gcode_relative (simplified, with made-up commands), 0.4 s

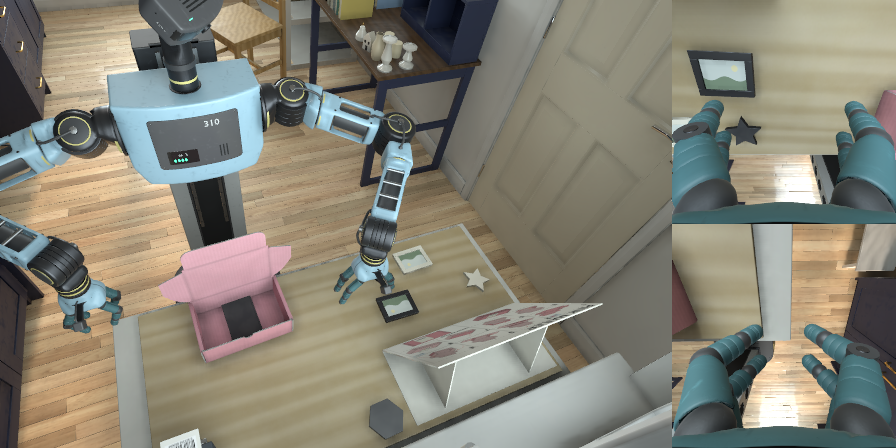R 361 -301 150, 0 0 -100, 0 -100 0, 40, tips 19 -28 131, 19 28 131, -19 28 131, -19 -28 131. L 469 310 130, 0 -1 -100, 0 -100 1, 112, tips 19 68 130, 19 -68 130, -19 -68 130, -19 68 130. Base. Camera 934 -27 1051, -57 29 -77, 36 93 8

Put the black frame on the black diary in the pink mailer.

T1 G91 G1 X0.0 Y0.3 Z0.1 A0.0 B0.0 C0.0 S40.7
T2 G91 G1 X16.3 Y77.9 Z-0.7 A0.0 B0.1 C-0.8 S111.7
